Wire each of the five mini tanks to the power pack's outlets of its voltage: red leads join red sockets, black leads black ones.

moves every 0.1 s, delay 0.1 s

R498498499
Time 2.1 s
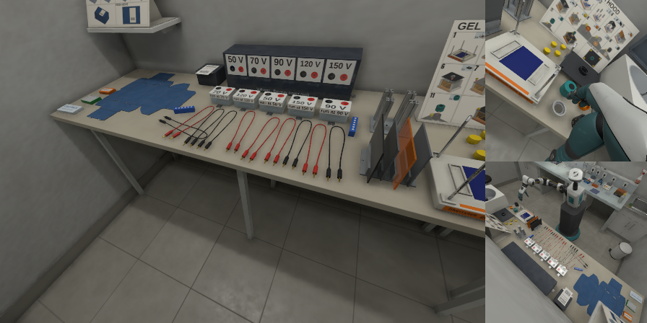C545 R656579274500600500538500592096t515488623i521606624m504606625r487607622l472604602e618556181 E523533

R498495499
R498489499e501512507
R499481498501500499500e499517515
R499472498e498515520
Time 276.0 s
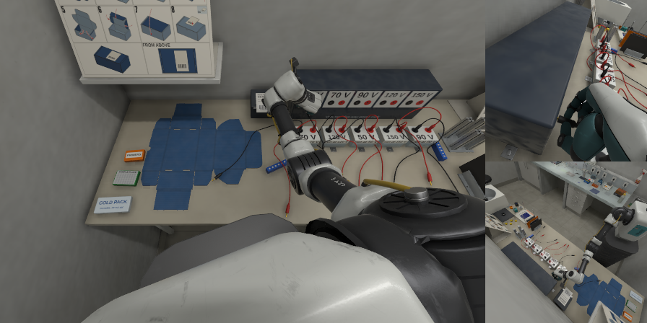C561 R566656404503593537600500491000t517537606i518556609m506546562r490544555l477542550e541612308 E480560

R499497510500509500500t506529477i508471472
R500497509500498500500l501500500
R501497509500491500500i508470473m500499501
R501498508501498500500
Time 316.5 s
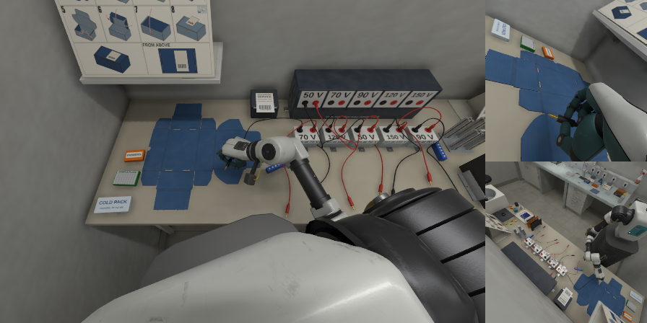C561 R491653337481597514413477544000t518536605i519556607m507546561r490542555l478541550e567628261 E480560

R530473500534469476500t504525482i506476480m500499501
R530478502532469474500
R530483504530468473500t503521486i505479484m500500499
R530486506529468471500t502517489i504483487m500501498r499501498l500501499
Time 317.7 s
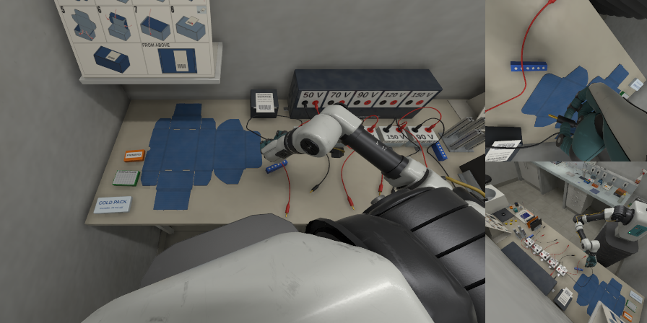C561 R526633347480544587462578451000t518536605i519556607m507546561r490544555l477542550e605597275 E480560

R536497521513464465500
R537497523510463465500t501513492i503487491
R541498525507463464500t502516490i504485489
R544499528505462463500t502519488i504482486
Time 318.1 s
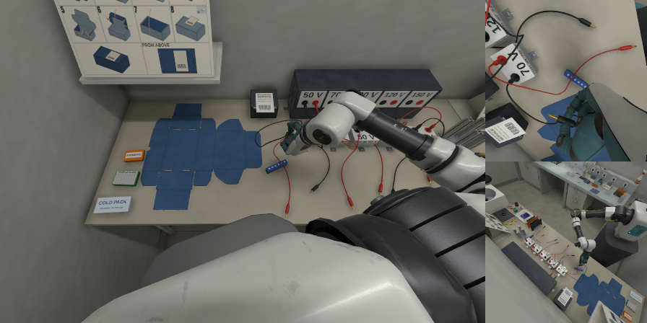C561 R539633354459544580522590462000t518536605i519556607m507545562r490543555l478542550e612582280 E480560

R551499532503462463500t503522486i505480484
R556500535500463464500t504524483i506478481
R563500538497467468500t504526481i506476479
R565502538495472473500
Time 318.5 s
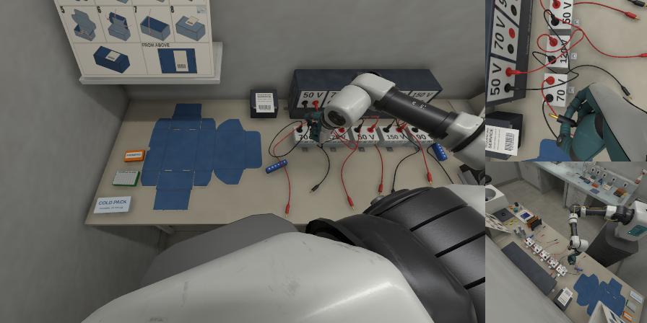C561 R561634366449566555576564493000t518536605i519556607m507545562r490543555l478542550e615569284 E480560

R568507538493480480500
R564515536493488489500
R549525529493499500500
R531530522495507507500
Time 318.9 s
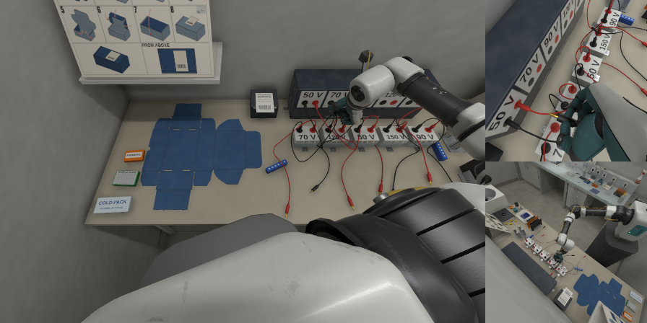C561 R583637378454580538588546508000t518537605i519556607m507545562r490543555l478542550e613573286 E480560

R512524511497508508500
R502512504
R498501500
Rt503522484i506478482r500501500
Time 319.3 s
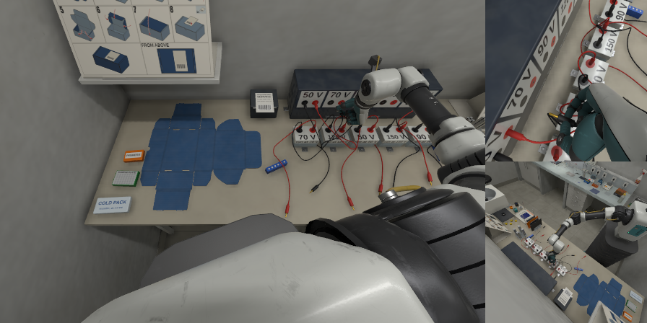C561 R591646384451579537585553500000t518537605i519556607m507545562r490543555l478542550e608584287 E480560

Rt502519487i505481485m500501498r500501499l500501499
Rt502515491i504484489r500501498
Rt501511494i503488492
Rt501510494m500500501r499500500
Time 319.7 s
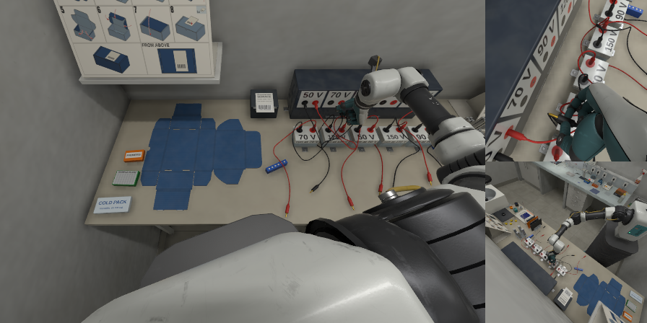C561 R591646384451578538585553500000t519536605i519556607m507546561r490544554l478543549e608584288 E480560

hold
Rt501511494r500500501l501499501
hold
R499502504
R499510513
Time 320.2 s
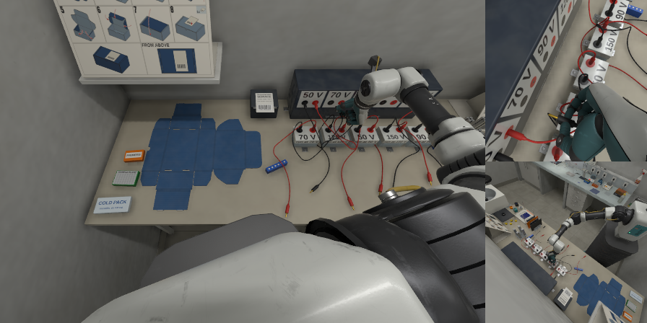C561 R591646384451578538585553500000t518536605i519556607m507546562r490544555l478542550e608584288 E480560

R499518523
R498522530499501500500
R498520529t502518491i504483490m500499501l500500501
R497515524499500499500t502521488i504481487
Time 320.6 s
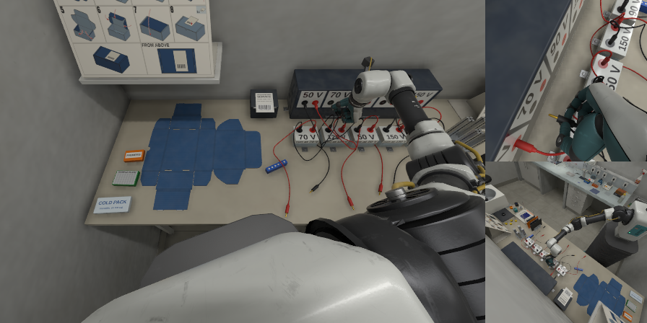C561 R591653393450579537584554499000t518536605i519556607m507546562r490544555l478542550e599592294 E480560

R498508517t503523485i505478484
R499502511t503523484
R500499507t502519488i504481487m500501499r500500499l500501499
R500498505t501515491i503484490
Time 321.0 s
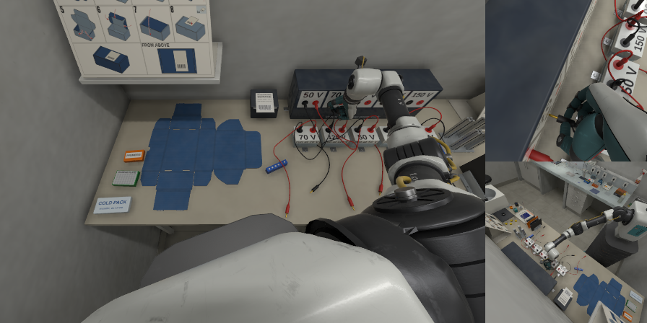C561 R591656399451579536585553499000t518536606i519556608m507545562r490544555l478542551e591595301 E480560

R499498504t501515492l501500500
Rt502516491i504483489r500500501
Rm500499501
Rt503520488i505480486
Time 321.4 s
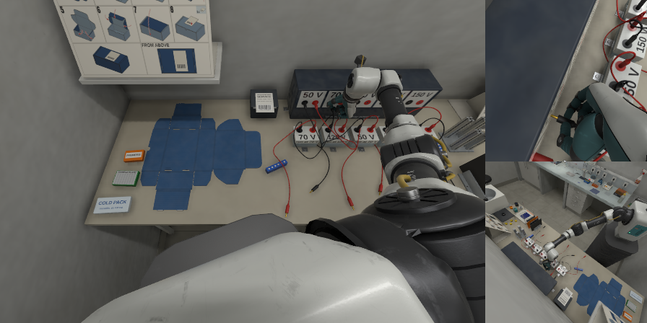C561 R591656401451579536585553499000t517536606i518556608m507546562r490544555l478542550e589594303 E480560

Rt503522485i505478483
Rt504525482i506475480
R499498501t505529478i507472475
R499497505499502500500t505530477i507472474
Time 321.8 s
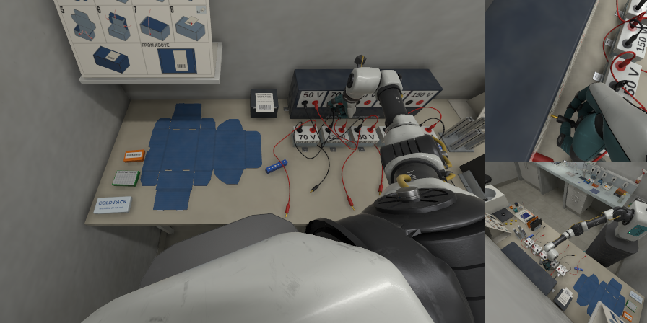C561 R591656401451579537585553499000t517537606i519556609m507545562r490544556l478542550e589594303 E480560

R499497509498503500500
R499497512498505500500i507471473
R499498512497505500500
R499498512495508500500
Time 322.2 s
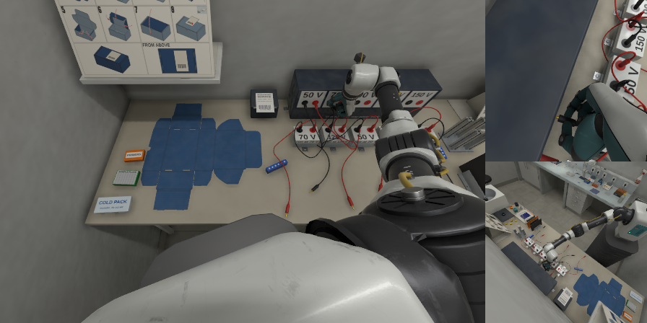C561 R592656403452580537585553494000t515539605i518558609m507545562r490544556l478542550e587594307 E480560

R500498512494509500500
R500499511500501500500
R501499510506492499500
R501500507503496499500
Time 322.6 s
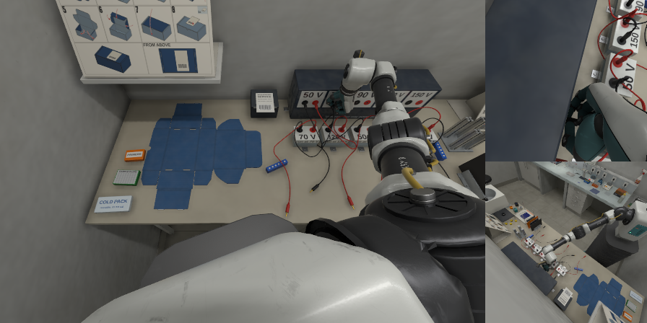C561 R592656406454581536584553488000t512540604i518559609m507545562r490544556l478542550e583591313 E480560

R500500508497505500500
R500500508497505500500
R500500507501499500500
R501500506503496500500
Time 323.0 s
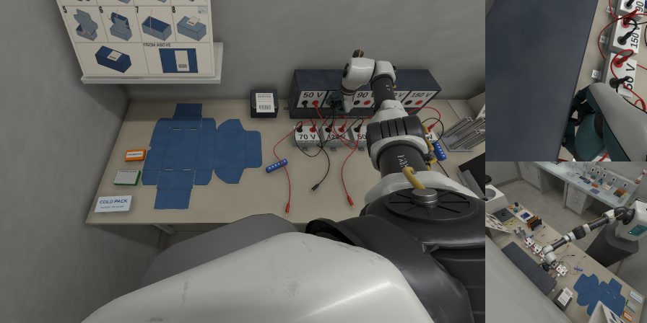C561 R592656407455582536584552487000t512540604i518559609m507545562r490544556l478542550e583591314 E480560

hold
R501500506
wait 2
R501501502504495499500t506515491i504481489
R501501499506492499500t500499500i500499500
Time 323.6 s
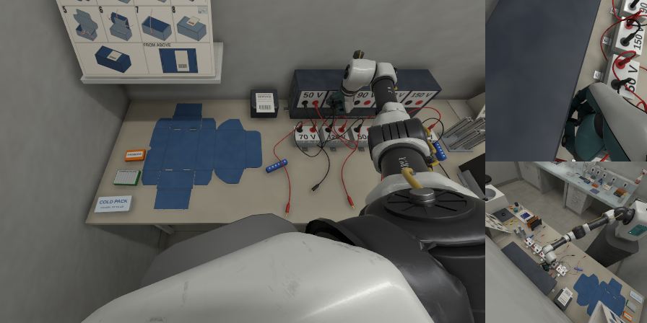C560 R592656406454581536584553489000t512539604i518559609m507545562r490544556l478542550e583591314 E480560

R500501499505492500500t500498500i500502500
R499499498t499497500i499505500
R503491494t501494502i499507500m500499503r500499502l500499501
R508481488t504493503i500505499m500499507r500498505l501498505
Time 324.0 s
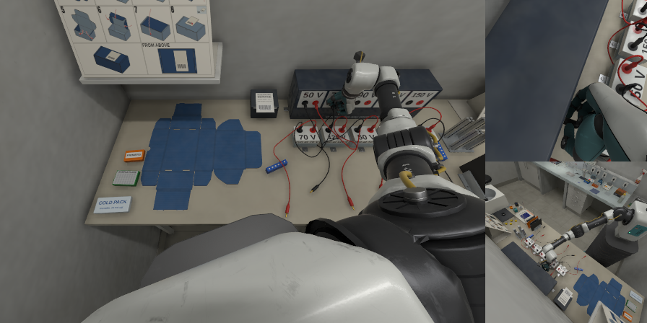C561 R591656405451579537585553499001t512536604i518560609m507545562r490544556l478542550e586593308 E480560

R510470478t505495502i500502499m500498507r500499503l500498504
R508469471t504499500m500500506r500498506l501499505
R504477476i500499500m499500505r500500504l500499504
R501489487l501499504
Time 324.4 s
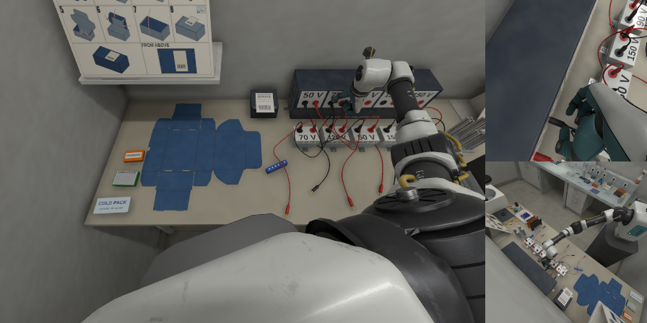C561 R595648398451579537585553499009t516530607i518565608m507543570r490542561l478540555e595591300 E480560

Rr500500502l500500502
R499499500m500500501
Rl500500501
R495492495502501499500t501498500i500501499r500499501
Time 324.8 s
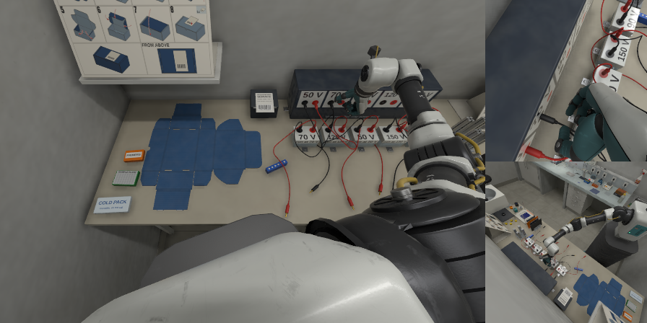C561 R595646396451579537585553499008t517530606i518564608m506543574r490541565l478539559e598589298 E480560

R486483485505502497500
R472480473506509501500i500501500r500499501
R458488463505521509500
R451499457502533518500
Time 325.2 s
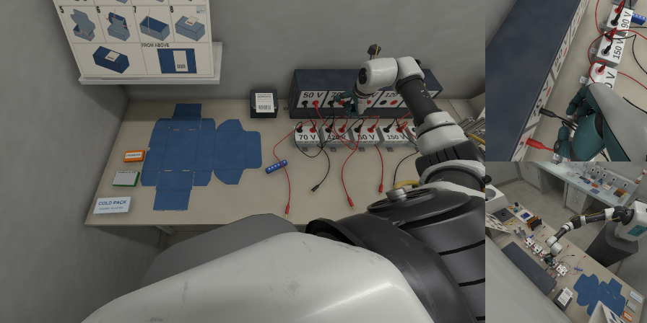C561 R589641390454577544585553496011t518529606i518565608m506543574r490540566l478539560e605586290 E480560

R451508454498540524500
R454512453495543526500
R457515453492545527500
R460516453489546526500
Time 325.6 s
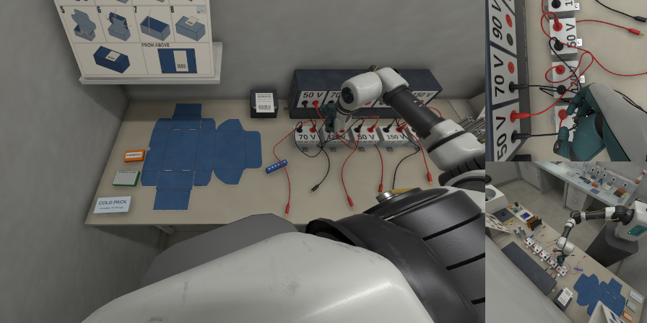C561 R572643374462566565554573458011t518529606i518565608m506543574r490540566l478539560e609585284 E480560

R463516454486546525500
R465515454484546523500
R466515454482546521500
R466515454480546520500
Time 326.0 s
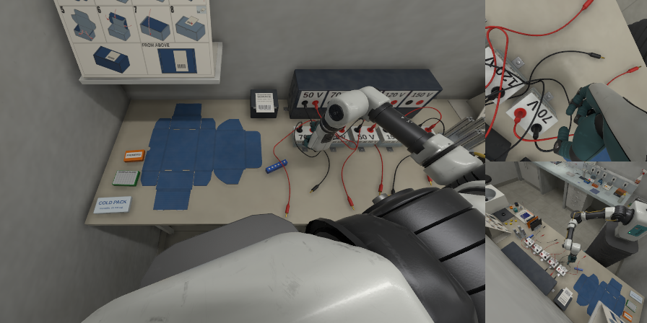C561 R559650357483569571496571430011t518529606i518565608m506543574r490540566l478539560e609589279 E480560

R468514455478545519500
R468513456476545517500
R470511457474544515500
R470511458472544513500
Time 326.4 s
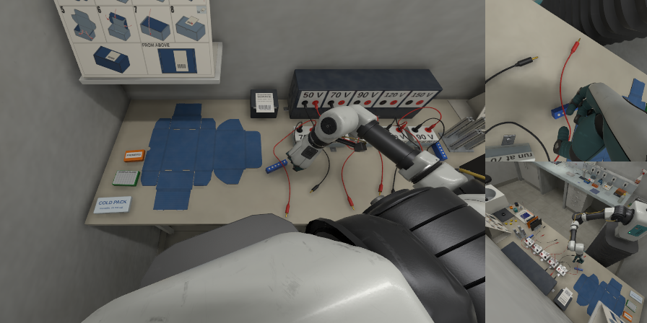C561 R550655342500583556447548430011t518529606i518565608m506543574r490540566l478539560e607594275 E480560

R472510460471543512500
R472510462469542511500
R473510464468541509500
R474510467466539508500
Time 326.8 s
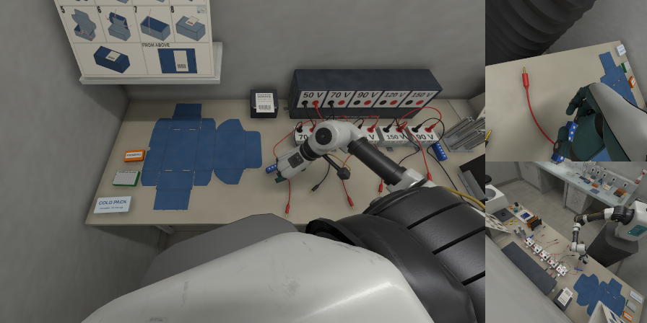C561 R539660325507598519409515461011t518529606i518565608m506543574r490540566l478539560e603602269 E480560

R475512469465539506500
R478515473465536505500
R483519480470531504500
R488520486476524503500
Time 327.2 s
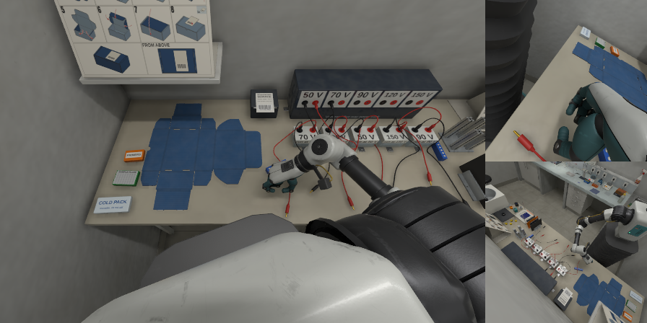C561 R529666311495595469401499512011t518529606i518565608m506543574r490540566l478539560e595612261 E480560

R494513493487513501500
R497505498495505500500
hold
R499499500500500500500
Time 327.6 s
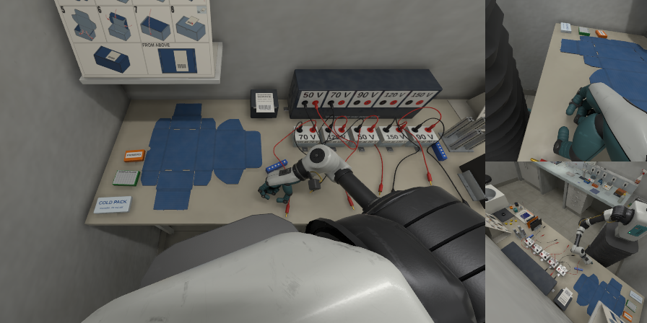C561 R527670308487588455404500529011t518529606i518565608m506543574r490540566l478539560e592614259 E480560

hold
B499496500
B496488500
B492479500
B490472500
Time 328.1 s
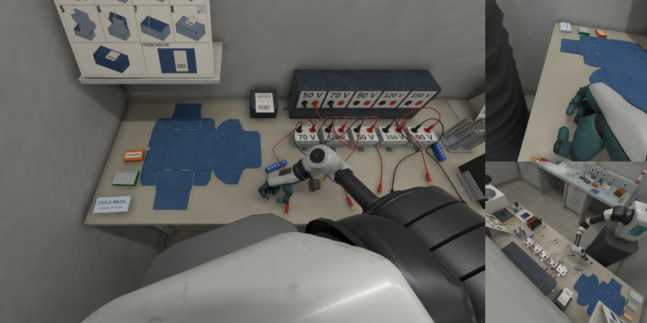C561 R528670308487588455404500529011t518529606i518565608m506543574r490540566l478539560e596614258 E480560

B489471500
R501499500 B491475500
B494484500
hold
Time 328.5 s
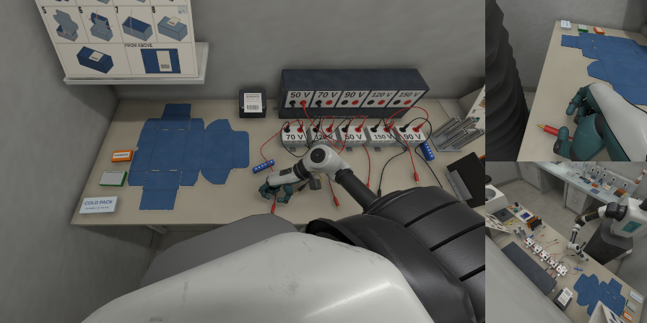C561 R526670308486588455404500529011t518529606i518565608m506543574r490540566l478539560e591614259 E480560

hold
hold
hold
hold
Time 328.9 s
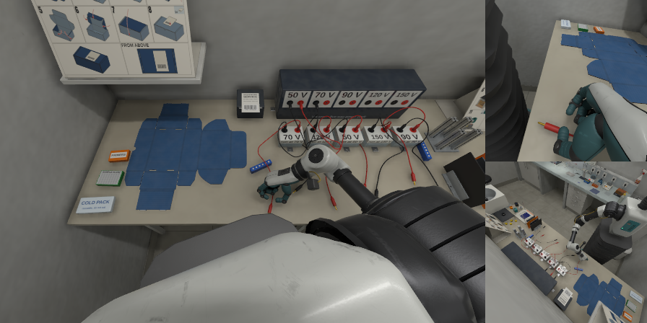C561 R526670308487588455404500529011t518529606i518565608m506543574r490540566l478539560e593614258 E480560

hold
hold
hold
hold
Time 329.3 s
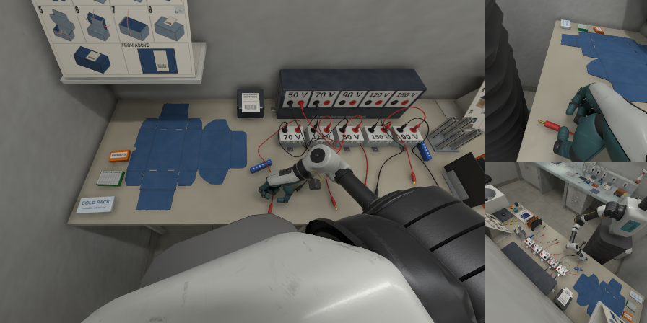C561 R527670308486588455404500529011t518529606i518565608m506543574r490540566l478539560e592614259 E480560

R496508492
R495518485
R495524483
R495522488
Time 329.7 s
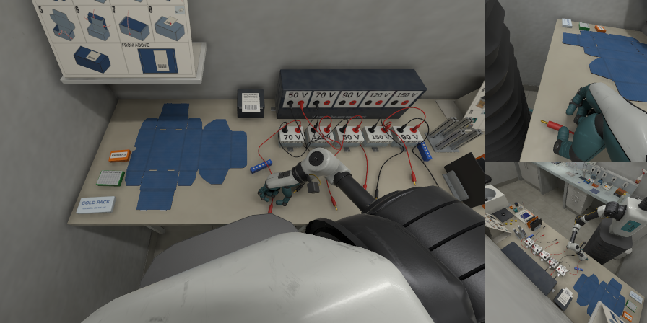C561 R526673305487588455404500529011t518529606i518565608m506543574r490540566l478539560e592615256 E480560

R497516494
R498510498
R499505500
hold
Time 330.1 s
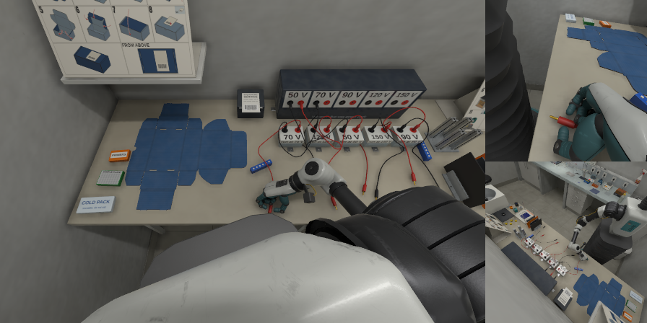C561 R525680302487588455404500529011t518529606i518565608m506543574r490540566l478539560e588618253 E480560

Rt499500500
hold
Rt499500501i499500500
hold
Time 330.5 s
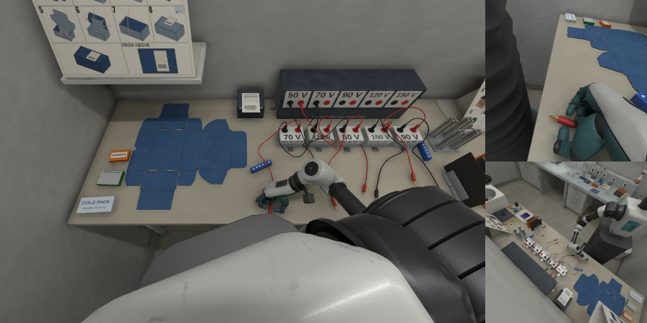C561 R525681302486588455404500529010t518529606i518565608m506543574r490540566l478539560e588618253 E480560

Rt499505500i500495500
hold
Rt500504500
Rt500502500i501495500
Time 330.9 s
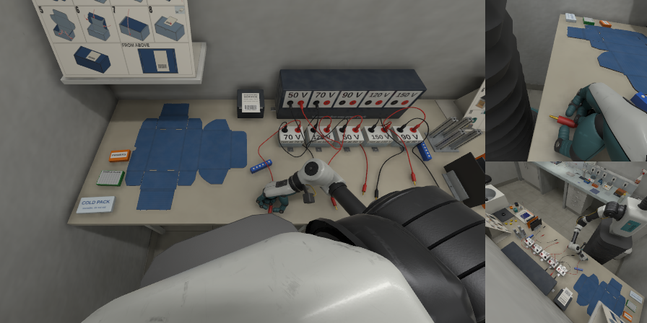C561 R525680302487588455404500529006t518532606i518562608m506543574r490540566l478539560e588618253 E480560

hold
Rt499498500i500495500
Ri499500500
Rt501511495i502490494m500500499r500501499l501500499
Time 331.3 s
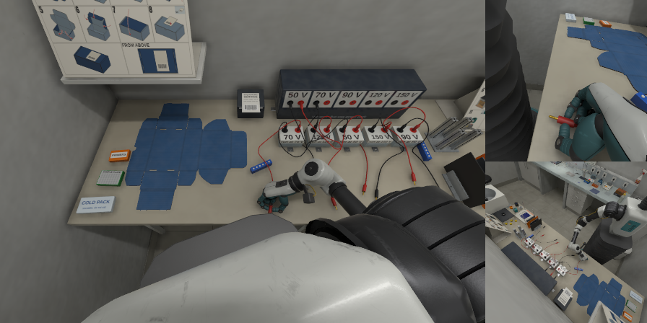C561 R525681302486588455404500529002t518533606i519557608m506543574r490540566l478539560e588618253 E480560

Rt503523487i505481486m500500497r500500497l501500497
Rt504529480i506475479m500500497
Rt503525484i505477482m500500497r500500497l501500497
Rt504526481i506475479m500500497r500500497l501500497
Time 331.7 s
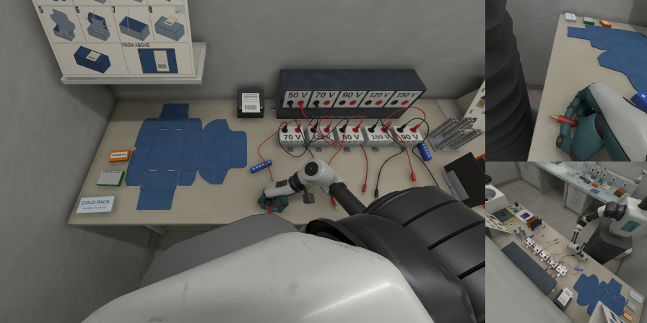C561 R525681302487588455404500529000t518536605i519556607m506543571r490540563l479539557e588618253 E480560

Rm500500497r500500497
Ri506475478m500500497r500500497l500500498
Rm500500497r500500497l500500498
R499496501501499500500
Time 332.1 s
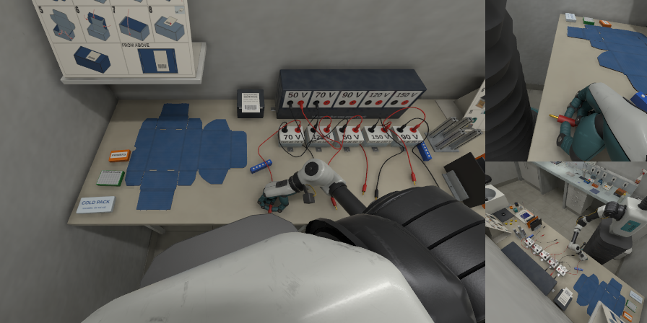C561 R525681302487588455404500529000t518537605i519557607m506543567r491540559l479539554e588618253 E480560

R500481504507494499500m500500497r499501498l500501498
R502463508515486498500t503524482i506475479
R504446510524475497500t503520486i505478483m500501497r500501498l500501498
R505439509530467496500t502516489i504481487m500501497r500501498l500501498
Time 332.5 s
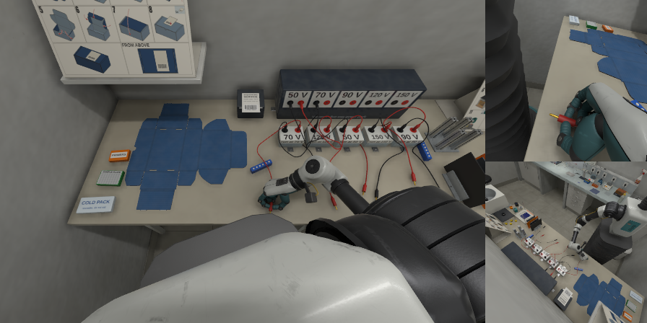C561 R526675303491592462402499522000t518537605i519557607m506543564r490540557l479540552e591615254 E480560

R506442507532462495500t501512492i503485490r500501498
R508449507532460495500t501513492m500501499r500501499l500501499
R509458508531458494500t502517489i504483487m500501500r499502500l500501500
R511463510530457493500t503520487i504480485m500501501
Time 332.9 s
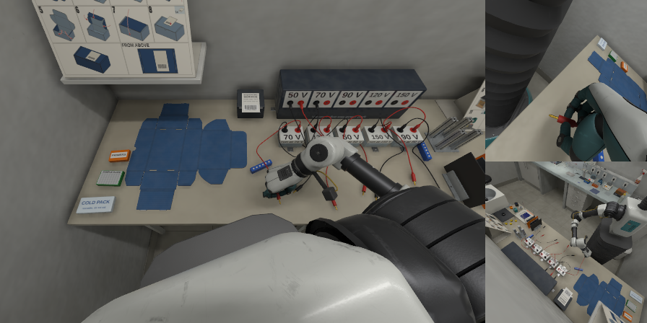C561 R530652309506600506405507470000t518536605i519556607m506545561r490542555l478541550e607598266 E480560

R511469512528457491500t503522484i505478482
R513473515527457490500t503519488i505481486
R513478518525456490500t502515491i503484489m500500499r500501499l500501499
R514481521524456489500t501511494i502488492
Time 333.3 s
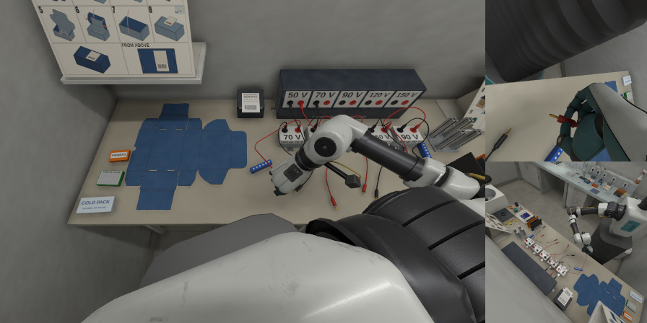C561 R534642314503591541431532435000t518536605i519556607m506545562r490543556l478542550e612588273 E480560

R514483525522455487500l501500500
R516485529521455485500i501488492m500500501l501499501
R516487532519454484500
R518488535518454482500
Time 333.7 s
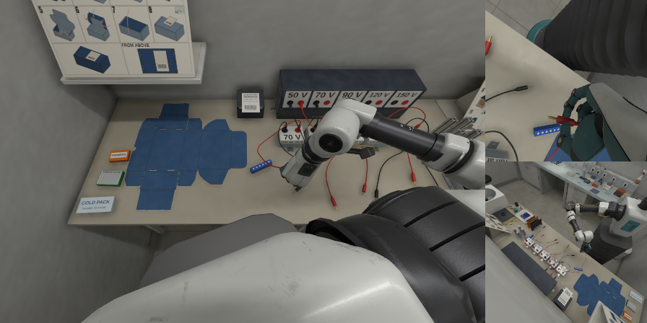C561 R539635323486576563482561423000t517536606i522556607m506545561r490544555l478542550e615575280 E480560

R520489538516454481500
R523490542515454479500
R527492548513454477500
R531494552511455476500t503513492i501487491r500500501
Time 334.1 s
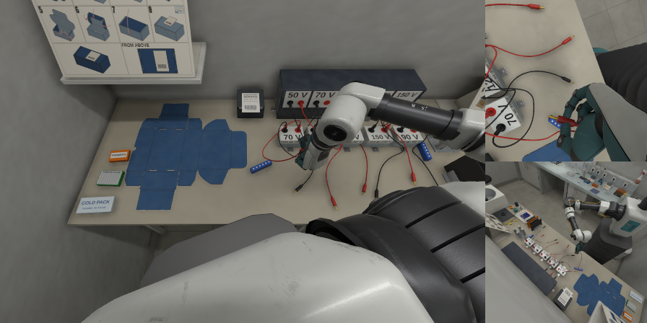C561 R547631337464568563540573444000t517536605i521556607m506545562r490544555l478542550e616563285 E480560

R538496557509458476500
R544498560507461476500t503516490i502484489
R549501561504466478500t503519488i504482487
R552507558502473482500t503522486i505480484
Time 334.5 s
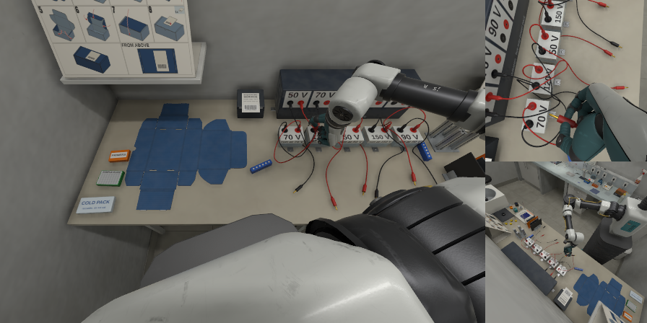C561 R563630360454576546583555492000t518536605i519556607m506545562r490544556l478542550e616561286 E480560

R554516553500484489500t503524483i505478481
R552526548498493496500t504526481i506476479
R538535536496503504500
R523538525496509509500
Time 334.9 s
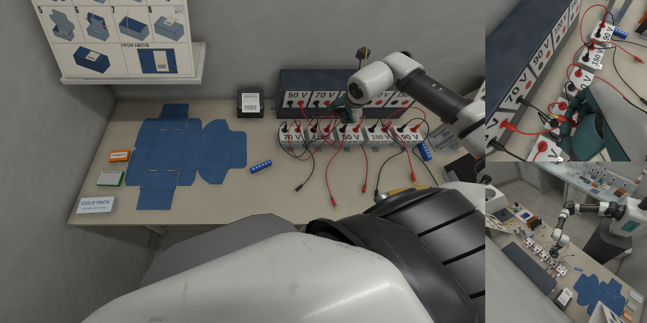C561 R583636379455582536589545509000t519536605i519556607m506545562r490544556l478542550e610579287 E480560

R508527513497509509500i506475478
R501512504
hold
Rt503522484i506477481r500500499
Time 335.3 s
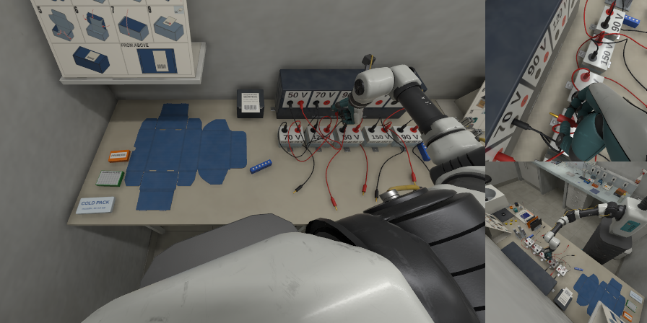C561 R587645384451579537585553500000t519537605i519556607m506545562r490544556l478542550e606586288 E480560

Rt502519488i505480485m500501498r500501498l500501499
R499499500t501515491i504484488
Rt501511494i503487491
Rt501510495i503488492m500499501
